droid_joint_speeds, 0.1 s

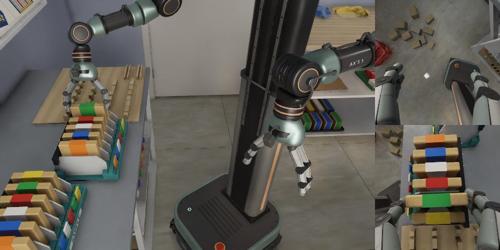R joints -3 22 86 47 -71 25, 453 -285 156, 24 39 -89, 85 -52 0, 108, tips 0 -65 146, 12 60 147, -12 61 147. L joints -49 17 136 0 -79 116, 204 308 222, 16 16 -98, 21 -97 -12, 126, tips 0 75 145, 12 -74 147, -12 -74 147. Torso joints 935. Base. Camera 621 559 741, -43 -63 -65, -82 57 0

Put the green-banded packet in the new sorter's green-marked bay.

[0.06, -0.09, -0.27, -0.03, 0.15, -0.18, 0.26, 0.000, 0.000, 0.000, 0.000, 0.000, 0.000, 0.000, 0.000, 0.000, 0.00, 0.00, 0.00, 0.00, 0.00, 0.00, 0.00, 0.000, 0.000, 0.000, 0.000, 0.000, 0.000, 0.000, 0.000, 0.000, 0.000, 0.000, 0.000, 0.00]
